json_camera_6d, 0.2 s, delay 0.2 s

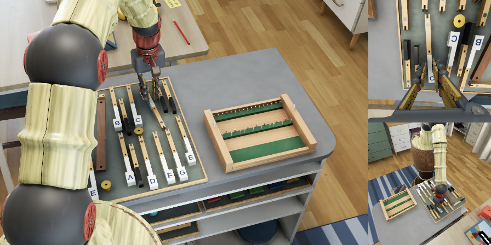R -107 -88 1393, -1 67 74, -93 27 -26, 17. Base. Camera 1754, 1 -66 -75
{"arm": {"position": [-0.107, -0.088, 1.393], "rotation": [0.375, 0.691, -0.618, -0.927, 0.270, -0.260], "gripper": 0.017}, "base": [0.000, 0.000, 0.000]}

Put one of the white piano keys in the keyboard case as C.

{"arm": {"position": [-0.107, -0.082, 1.400], "rotation": [0.375, 0.697, -0.611, -0.927, 0.272, -0.258], "gripper": 0.000}, "base": [0.000, 0.000, 0.000]}
